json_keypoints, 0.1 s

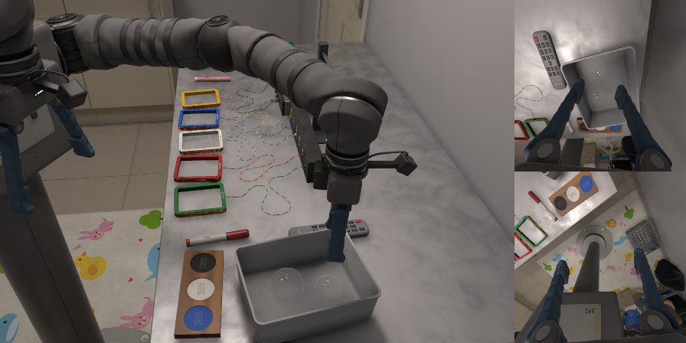R 327 -94 308, 0 0 -100, 13 -99 0, 124. L 698 122 147, 0 0 -100, 31 -95 0, 60. Camera 823 -423 714, -36 70 -61, 90 44 -1
{"right": {"points": [327.0, -94.0, 428.3, 317.3, -22.5, 308.5, 336.5, -165.2, 308.2]}, "left": {"points": [697.6, 121.7, 266.7, 710.0, 83.4, 146.7, 685.4, 159.8, 146.7]}}

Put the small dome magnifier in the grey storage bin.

{"done": true}
